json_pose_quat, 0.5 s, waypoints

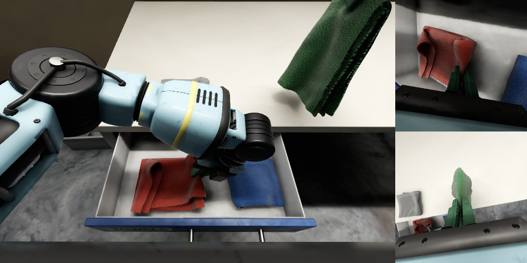R 580 -276 1063, 37 1 -93, 1 -100 0, 8. L 401 0 726, 0 50 -87, -1 -87 -50, 9. Base. Head 0 56. Camera 215 0 1201, 56 0 -83, 0 -100 0
{"right": {"position": [0.580, -0.276, 1.063], "rotation": [0.002, -0.982, -0.003, -0.186], "gripper": 0.008}, "left": {"position": [0.401, 0.000, 0.726], "rotation": [0.257, -0.966, 0.006, 0.000], "gripper": 0.009}, "base": [0.000, 0.000, 0.000], "head": [0.001, 0.976]}

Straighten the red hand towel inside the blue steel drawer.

{"right": {"position": [0.580, -0.276, 1.064], "gripper": 0.004}, "left": {"position": [0.401, -0.014, 0.714], "rotation": [0.259, -0.966, 0.006, -0.001], "gripper": 0.005}, "head": [0.003, 0.977]}
